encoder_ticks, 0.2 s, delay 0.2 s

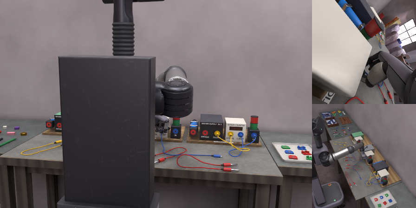R joints 101 -2 47 56 105 94 -36, 554 -57 44, -2 0 -100, -10 -100 1, 0, tips 12 32 90, 16 43 92, 6 38 53, -8 36 47. Torso joints 707. Base. Camera -897 -240 469, 97 14 -19, 15 -99 1
3200,2028,2582,2685,3240,3115,1638,0,12,32,90,16,43,92,6,38,53,-8,36,47,707,0,0,2048

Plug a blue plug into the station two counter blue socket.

3207,2037,2582,2708,3239,3110,1648,1,17,46,81,19,28,81,6,38,53,-8,35,48,707,0,0,2048
